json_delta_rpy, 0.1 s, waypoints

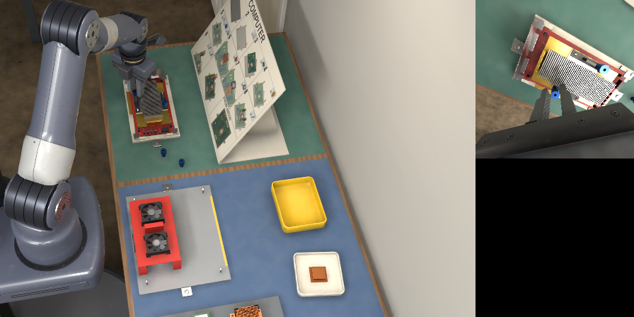R 309 424 878, 0 0 -100, 69 -72 0, 20. Base. Camera 236 -845 2269, 17 57 -80, 98 -21 6

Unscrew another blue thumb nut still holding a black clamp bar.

{"arm": {"position": {"x": -0.2, "y": 0.9, "z": 0.5}, "rotation": {"roll": 0.4, "pitch": 0.1, "yaw": 7.1}, "grip": 0.10}, "base": {"forward": 0.3, "left": -0.3, "turn_left": 0.0}}
